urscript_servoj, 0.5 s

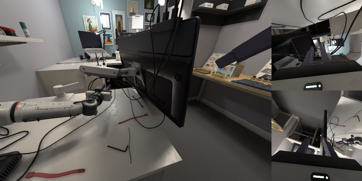R joints 7 134 39 111 127 -62 17, 437 -208 371, 72 21 -66, -42 89 -18, 56. L joints 97 49 -111 101 -6 -58 103, 719 284 151, 99 12 -4, -12 99 8, 28. Torso joints 129. Base. Head 7 26. Camera 161 11 400, 89 11 -44, 12 -99 0
servoj([0.1180, 2.3465, 0.6883, 1.9429, 2.2180, -1.0766, 0.3037]) # right
rq_move(144) # right
servoj([1.6976, 0.8625, -1.9393, 1.7682, -0.1067, -1.0188, 1.7984]) # left
rq_move(200) # left
set_torso([0.129])
set_base([0.000, 0.000, 0.0000])
set_head([0.1219, 0.4506])

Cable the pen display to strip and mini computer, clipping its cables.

servoj([0.1187, 2.3460, 0.6878, 1.9449, 2.2171, -1.0756, 0.3048]) # right
servoj([1.8411, 0.9481, -1.9396, 1.9604, 0.2419, -1.0660, 1.5902]) # left
set_torso([0.130])
